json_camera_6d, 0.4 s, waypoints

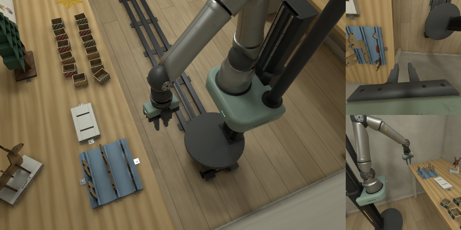R -41 35 887, -4 63 78, 87 -37 33, 24. Base. Camera 1816, 3 -48 -87
{"arm": {"position": [-0.041, 0.035, 0.887], "rotation": [-0.496, -0.688, 0.530, 0.867, -0.368, 0.335], "gripper": 0.024}, "base": [0.000, 0.000, 0.000]}

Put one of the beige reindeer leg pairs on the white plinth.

{"arm": {"position": [-0.134, 0.036, 0.892], "rotation": [-0.353, -0.605, 0.713, 0.931, -0.305, 0.202], "gripper": 0.024}, "base": [0.000, 0.000, 0.000]}
